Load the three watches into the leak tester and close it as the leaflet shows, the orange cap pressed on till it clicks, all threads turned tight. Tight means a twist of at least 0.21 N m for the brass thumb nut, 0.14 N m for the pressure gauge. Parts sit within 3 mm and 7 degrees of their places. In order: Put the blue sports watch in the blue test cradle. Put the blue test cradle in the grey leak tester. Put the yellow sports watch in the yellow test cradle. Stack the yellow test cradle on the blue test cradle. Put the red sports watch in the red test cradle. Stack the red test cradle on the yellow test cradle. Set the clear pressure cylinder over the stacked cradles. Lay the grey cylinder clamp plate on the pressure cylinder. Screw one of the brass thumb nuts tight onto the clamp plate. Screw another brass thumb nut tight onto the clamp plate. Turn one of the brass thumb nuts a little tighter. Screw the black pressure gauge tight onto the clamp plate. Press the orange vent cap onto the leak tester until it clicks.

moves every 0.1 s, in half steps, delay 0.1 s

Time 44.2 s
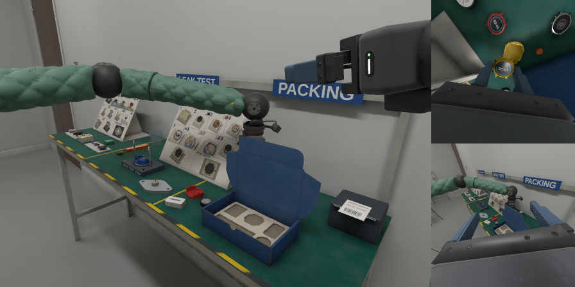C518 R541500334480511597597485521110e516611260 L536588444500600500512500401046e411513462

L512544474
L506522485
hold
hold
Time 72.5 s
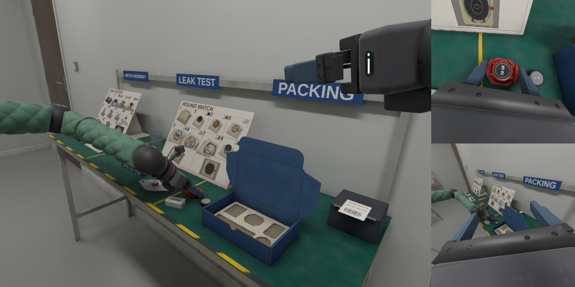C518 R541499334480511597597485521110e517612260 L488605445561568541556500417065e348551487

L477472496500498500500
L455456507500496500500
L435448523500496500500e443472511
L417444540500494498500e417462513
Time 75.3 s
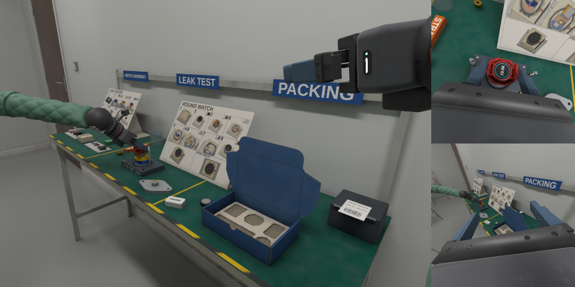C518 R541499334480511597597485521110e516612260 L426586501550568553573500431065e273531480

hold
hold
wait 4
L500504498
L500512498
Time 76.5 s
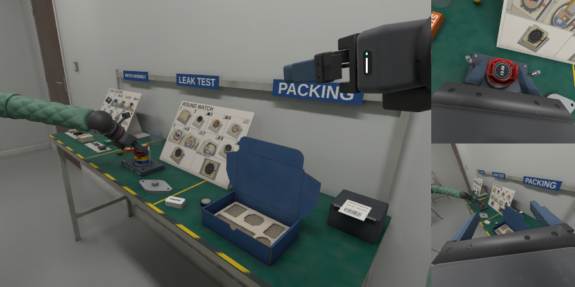C518 R541499334480511597597485521110e516612260 L427589501550568553573500431065e274532480

hold
hold
L500498498498500500500
hold
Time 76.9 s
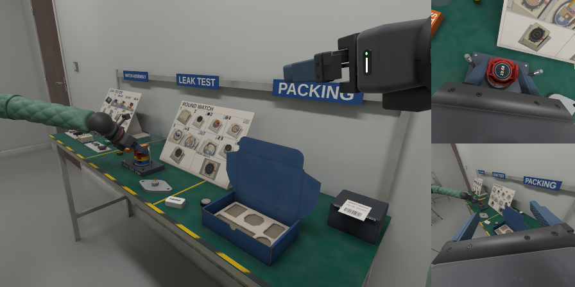C518 R541499334480511597597485521110e516611260 L426590501550568554573500431065e274533480

hold
hold
L498498498500500500510
L498498498500500500507
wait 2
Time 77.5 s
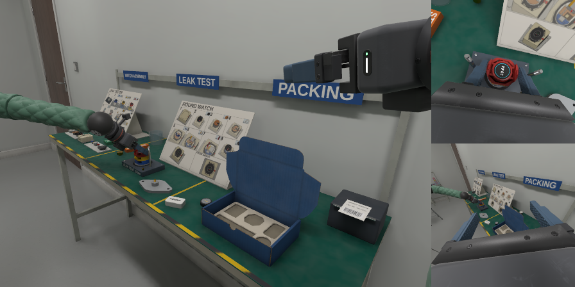C518 R541499334480511597597485521110e516612260 L426590501550568553573500431071e274533480

L500488500
L500472500
L499448504500498500500
L498424514500496500500e507476505
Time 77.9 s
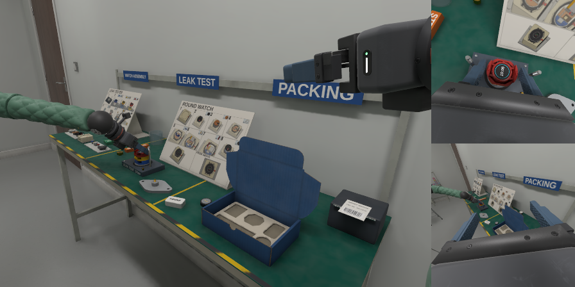C518 R541499334480511597597485521110e516612260 L427588501550568553573500431072e274532480

L496416539502494500500e507472505
L493424572502492500500e503474504
L492442601502490498500
L490466617502490498500
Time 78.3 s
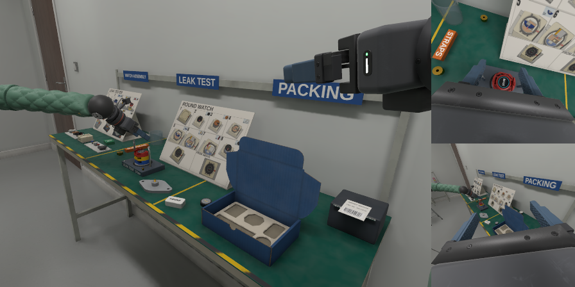C518 R541499334480511597597485521110e517612260 L426573509548568555575500434072e273527480

L489488619502490498500
L489496621502490498500
L489504619504490497500e528500512
L489514621504490499500
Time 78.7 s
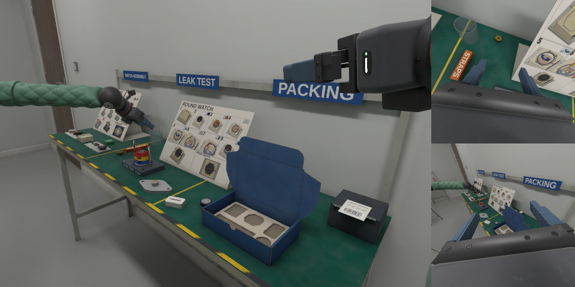C518 R541499334480511597597485521110e516612260 L424569534545567559580499440072e275526481

L488522617504490499500
L490532613504490499500
L490538611504490497500
L491542609502490498500
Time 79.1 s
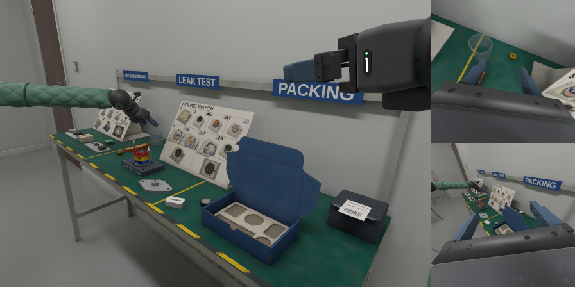C518 R541499334480511597597485521110e517612260 L422574559541566563584500445072e280528483

L492542603502490498500e553518516
L491540595504490499500e555516515
L493530572504492499500
L494520550
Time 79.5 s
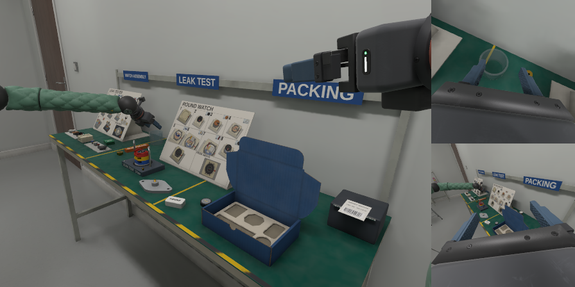C518 R541499334480511597597485521110e517612260 L421583580538564567587500451072e288531485

L498508525
L497500509
L500498500
hold
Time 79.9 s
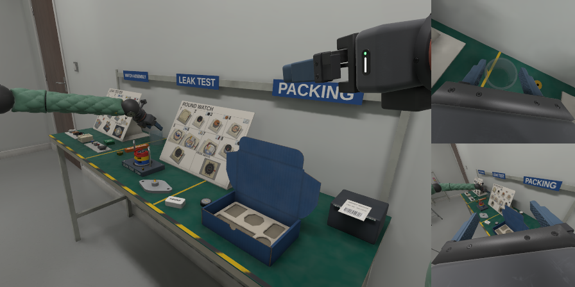C518 R540499334480511597597485521110e516612260 L420587588537564568588500453072e292532486

hold
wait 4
L499496496500500500521
hold
hold
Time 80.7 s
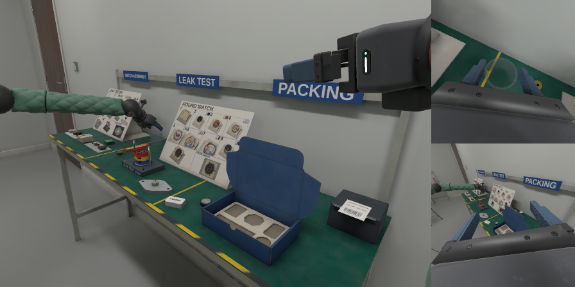C518 R540499334480511597597485521110e516612260 L420587588537564568588500453072e292532486

hold
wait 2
L500502498
L500516498
L500530498
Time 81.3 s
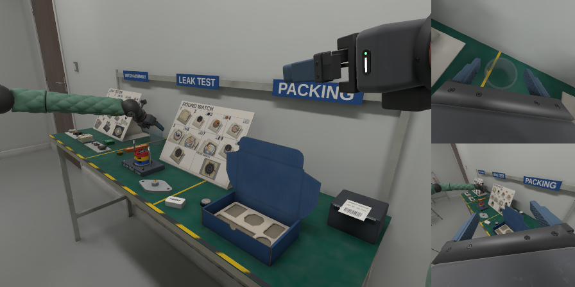C518 R540499334480511597597485521110e516612260 L420587588536564568588500453093e292532486

L502540498
L502536498
L502528498
L500514498
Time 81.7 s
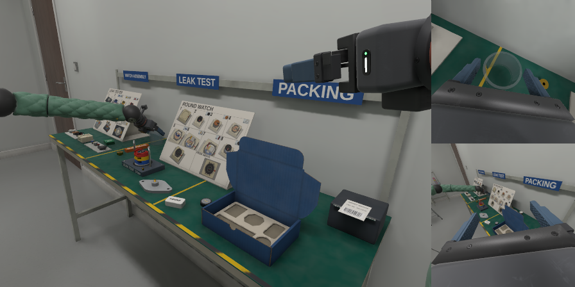C518 R541499334480511597597485521110e516612260 L421595588536564568588500453093e293536486

hold
hold
hold
hold
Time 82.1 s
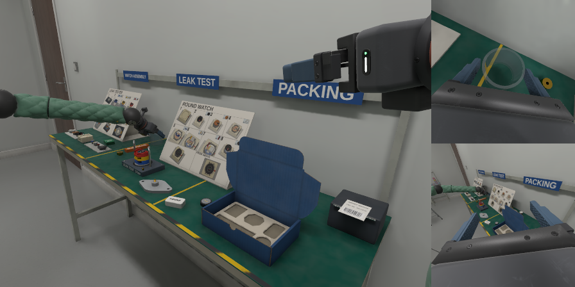C518 R540499334480511597597485521110e516612260 L421597588536564568588500453093e293537486

L498496498500500500474
hold
hold
hold
hold
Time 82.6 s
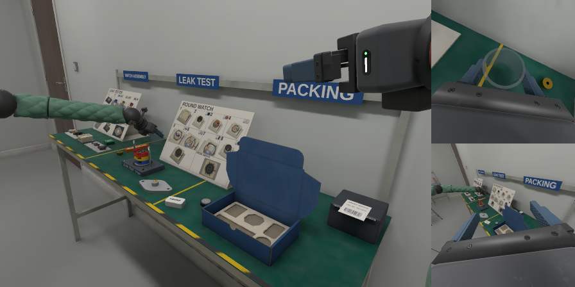C518 R541499334480511597597485521110e516612260 L420597588536564568588500453077e293537486

hold
L499494496
L496482486e507492503
L494466473
L494442450500504500500
L497428430500508500500
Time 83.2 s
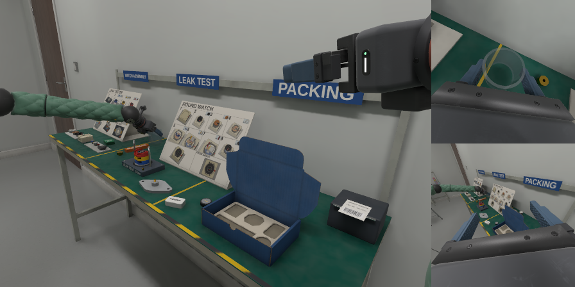C518 R540499334480511597597485521110e516612260 L420593585537564568588500453077e291535486

L500412415500508500500
L509410407500508500500e472474492
L515408402500510500500e477472494
L514412400500510500500e479476493
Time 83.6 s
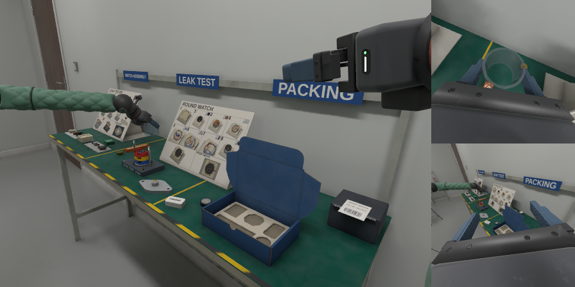C518 R540499334480511597597485521110e516612260 L420577567540564566585500448077e282530483

L514420397500510500500e483480495
L513426391500510500500e485482494
L511442381500510500500e489488496
L512456374500510500500e493488497
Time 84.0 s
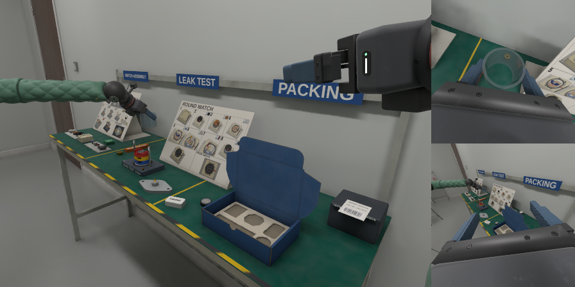C518 R541499334480511597597485521110e516612260 L423561546545563563581500442077e276525481

L512476371500510500500
L511492369498510500500
L512512371498510500500
L511528377500510500500
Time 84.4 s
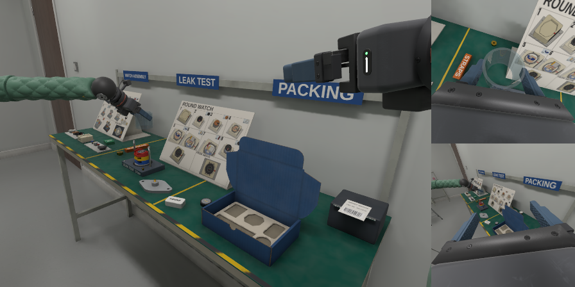C518 R541499334480511597597485521110e517612260 L425558520549564560577500437077e272523480

L506552402500508500500e511516504
L504570426500508500500e507520503
L504562459e511520504
L501542484500504500500
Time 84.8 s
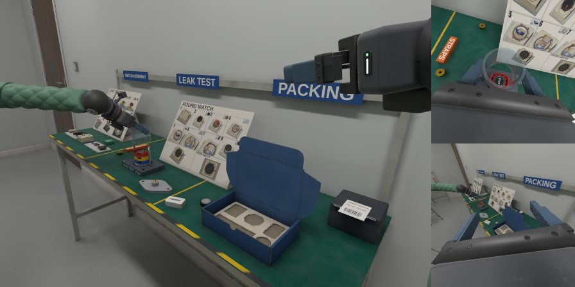C518 R541499334480511597597485521110e516612260 L427569502552563557574500432077e272527480

L499526494
hold
hold
hold
L498496498
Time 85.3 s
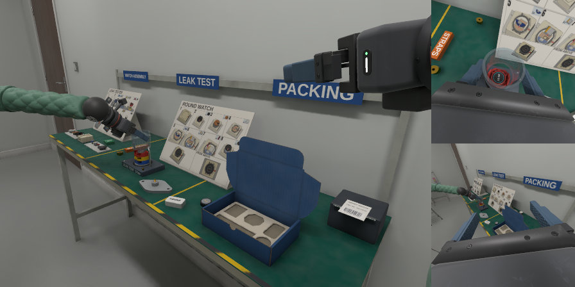C518 R541499334480511597597485521110e516612260 L427574501553563557573500432077e272528480

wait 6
L498506498
L498514498
L498518498
L498516498
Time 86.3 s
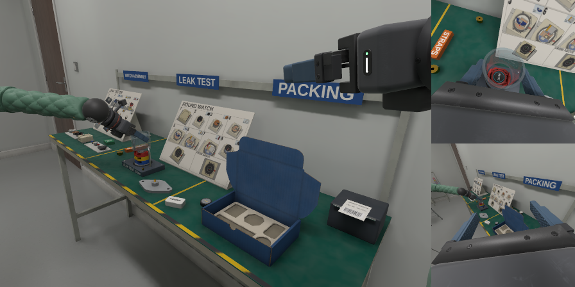C518 R541499334480511597597485521110e516612260 L426575501553563557573500432077e272529479

L498516498
L500514498
L500508498
hold
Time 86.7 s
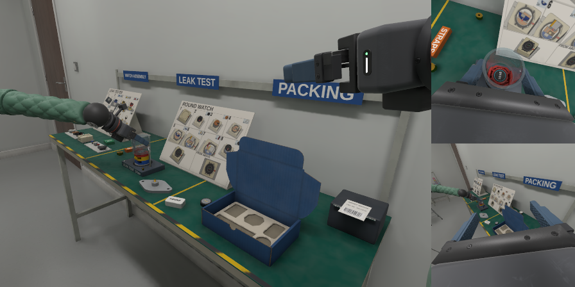C518 R541499334480511597597485521110e516612260 L426579501553563557573500432077e272530479

hold
hold
L500508498
L500524498
L498540498
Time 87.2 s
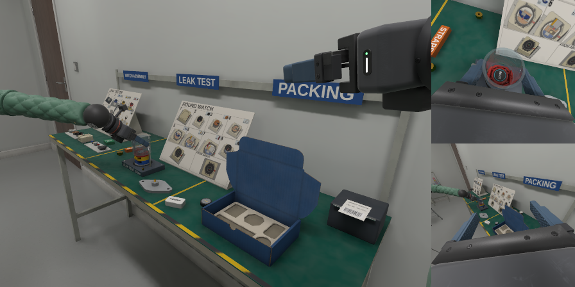C518 R541499334480511597597485521110e516612260 L426580501553563557573500432077e272531479

L498544498e513514504
L498536498e511510504
L500522498e511510504
L498514498e513506504
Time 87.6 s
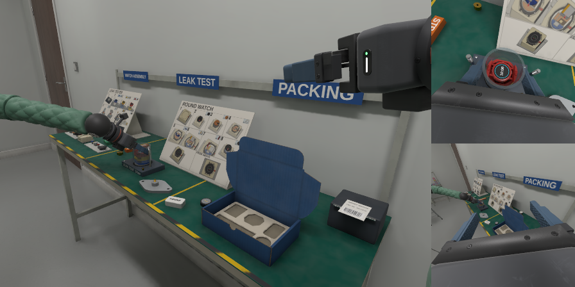C518 R541499334480511597597485521110e516612260 L426589501553563557573500432077e273533480

L498510498e513504504
L498504498e509506503
hold
hold
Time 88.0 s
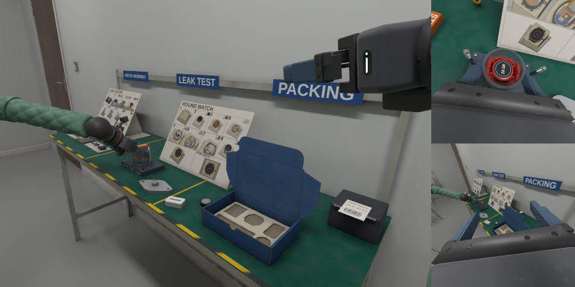C518 R541499334480511597597485521110e516612260 L426592501553563557573500432077e273534480

hold
hold
L500498498500500500510
L500498498500500500507
hold
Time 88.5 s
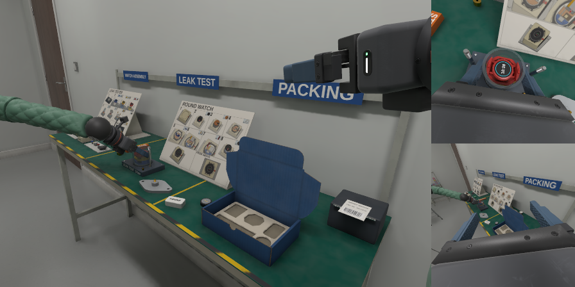C518 R541499334480511597597485521110e516612260 L426592501553564556573500432077e273534480

hold
L495490495
L488478488
L479460473
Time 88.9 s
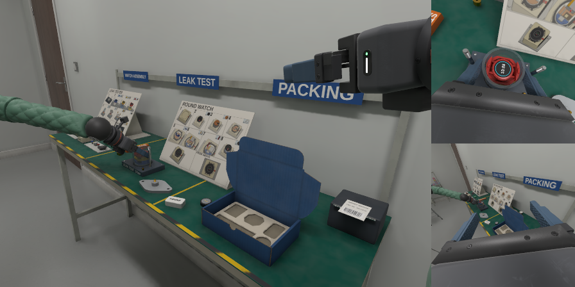C518 R541499334480511597597485521110e516612260 L426592501553564556573500432084e273534480

L473440456500504500500
L483440434498508500500
L508456414496512503500e513490508
L539488405497514505500e557498525
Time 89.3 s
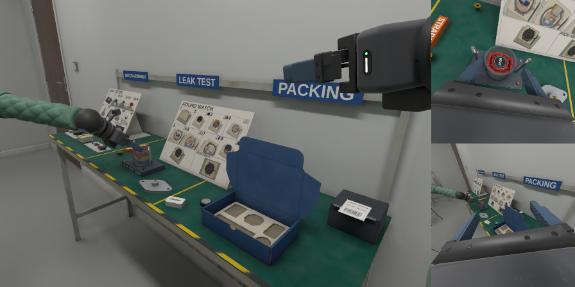C518 R540499334480511597597485521110e516612260 L422582492554564555571500430084e268531477

L566516408497516505500
L579532412497518505500
L583540412497518505500e611532535
L578540417497518505500e610530529
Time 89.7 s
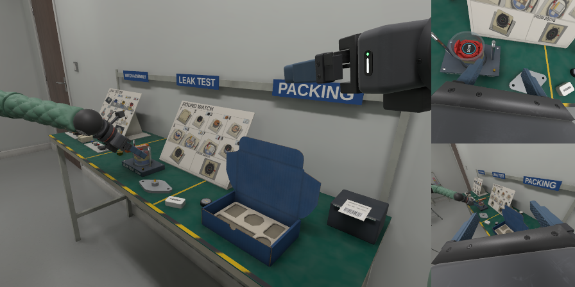C518 R541499334480511597597485521110e516612260 L434583474558567547563500422084e281533483

L569536426496516503500e597524523
L556528442496512503500
L538516459
L521508476500504500500
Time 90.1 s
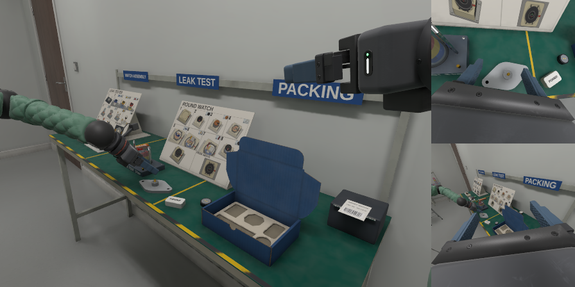C518 R541499334480511597597485521110e516612260 L448591459560569539554500416084e300538488

L507502491
hold
hold
hold
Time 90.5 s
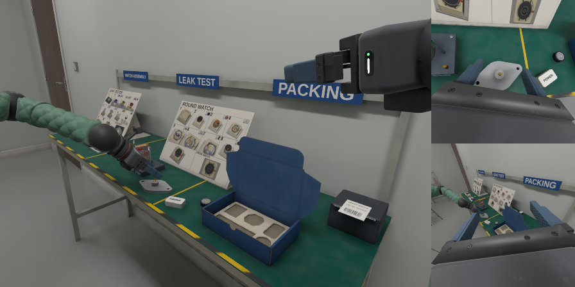C518 R541499334480511597597485521110e516612260 L451593456561569538553500415084e305540488

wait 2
L496498501
hold
L496498501
hold
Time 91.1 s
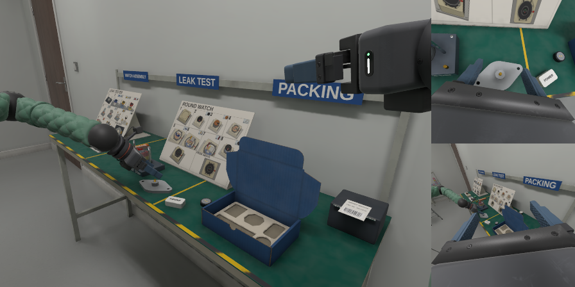C518 R541499334480511597597485521110e516612260 L451593456561569538553500415084e304540488

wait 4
L498512498500500500460
L498526498500500500460
L496538499500500500460
L496540501e506516499
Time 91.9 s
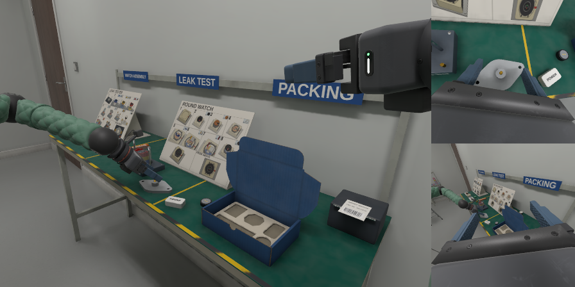C518 R541499334480511597597485521110e516612260 L451596456561570538553500415073e304541488

L498534500500500500478
L498522500
L498510498
hold
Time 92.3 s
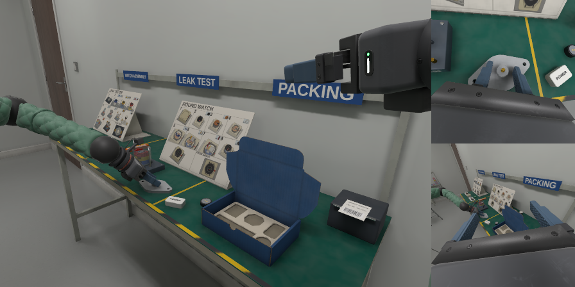C518 R541499334480511597597485521110e517612260 L451603456561570538553500415044e305544488

hold
hold
hold
hold
L498498500500500500473
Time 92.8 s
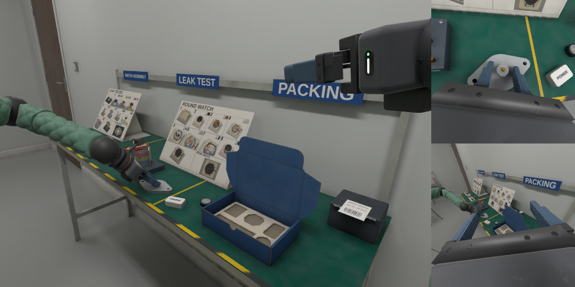C518 R541499334480511597597485521110e517612260 L451603456561570538553500415041e305544488

hold
hold
hold
L493490497
L487478492
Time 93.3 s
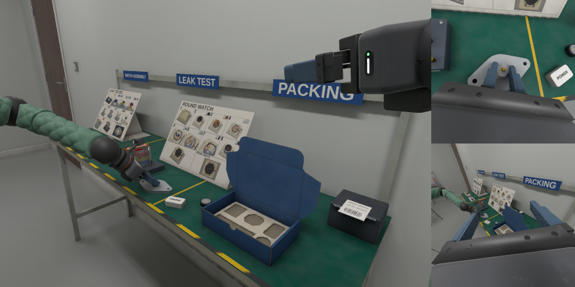C518 R541499334480511597597485521110e516612260 L451603456561570538553500415025e305544488

L474458488500502500500
L461436484500508498500
L446420492500510498500e434450492
L435414509500512500500
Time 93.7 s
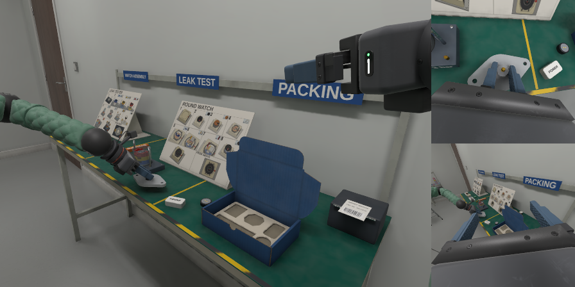C518 R541499334480511597597485521110e517612260 L445594454562570536550500413025e299541487

L431418535500512500500
L435436563500514500500
L441454586502514500500
L447468598502514500500e409472462
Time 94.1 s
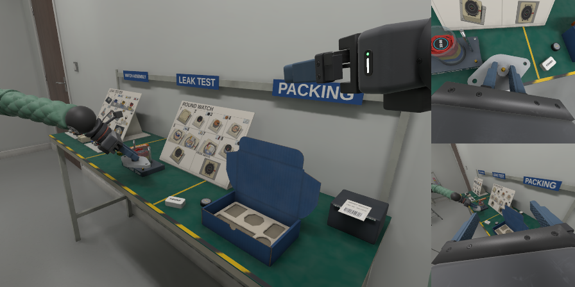C518 R541499334480510597597485521110e516612260 L432580463565570530542500409025e278530482

L450474603502512500500e428472465
L452476605500512498500
L455476598500512498500
L459480586502510500500
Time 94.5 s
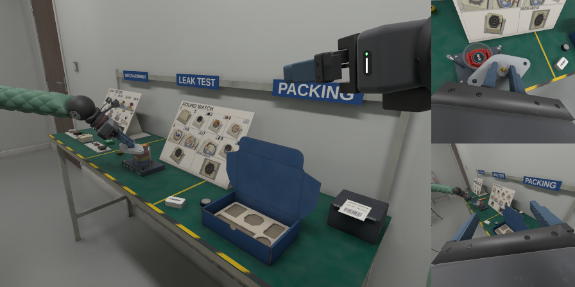C518 R541499334480511597597485521110e516612260 L422575484568569524533500406025e261525474

L466482568502508500500
L477486546
L488490524
hold
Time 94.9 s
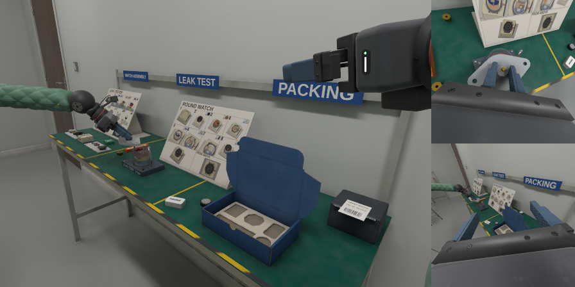C518 R540499334480511597597485521110e516612260 L416573497569569521529500404025e253524469

hold
hold
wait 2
L501494496
hold
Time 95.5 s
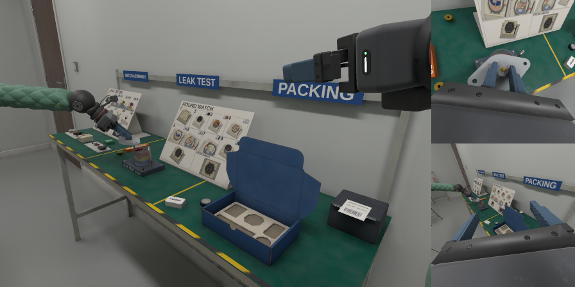C518 R540499334480511597597485521110e516612260 L416572498569569521529501404025e253524469

hold
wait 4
L510498500
L525498504
L540498510
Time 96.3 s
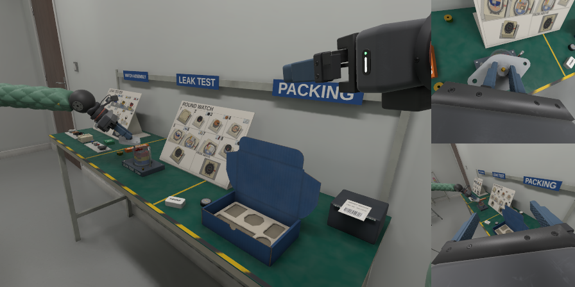C518 R540499334480511597597485521110e516612260 L417572497569569521529501404025e254524470

L547498513e558498533
L540498510500502500500
L527496506
L512504500500500500500
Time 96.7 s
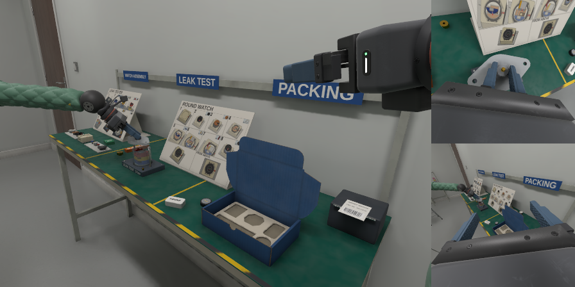C518 R541499334480511597597485521110e516612260 L425573500569569521528501404025e262523475

L504510499
L498514498
L498514498
hold
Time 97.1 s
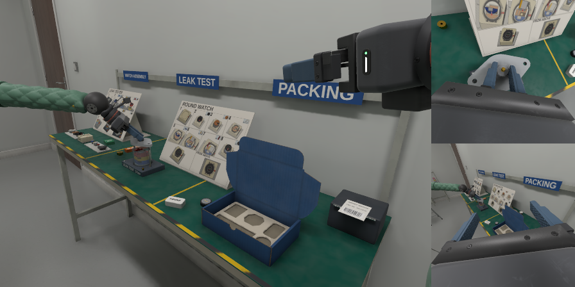C518 R540499334480511597597485521110e516612260 L427575500569570521528500404025e264524476

hold
hold
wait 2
L500506498
L500514498
